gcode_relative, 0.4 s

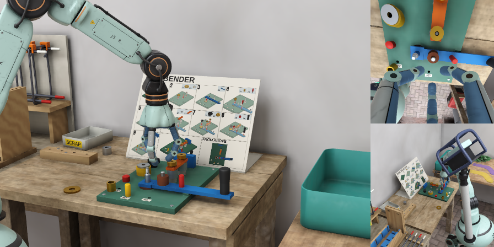R 300 -319 99, -1 0 -100, -39 -92 0, 36, tips 0 -26 147, 22 13 146, -23 13 147. Base. Camera -929 -970 570, 88 41 -26, 42 -91 -2

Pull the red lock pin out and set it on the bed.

G91 G1 X15.8 Y-50.0 Z-31.9 A0.0 B-0.2 C-4.5 S36.2
